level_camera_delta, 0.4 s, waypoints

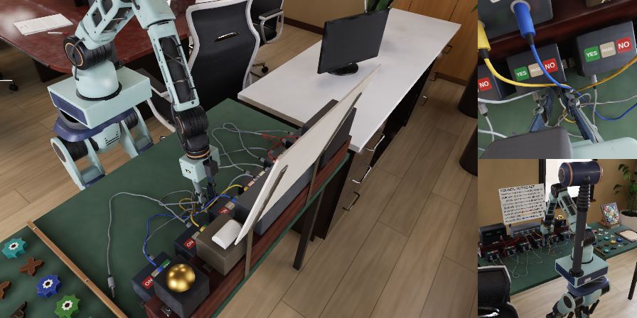R -64 780 664, 13 98 -11, -62 0 -78, 22. Base. Camera 833, 2 67 74, 100 -3 0

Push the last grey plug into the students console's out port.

R475443508500504500500 B500500500
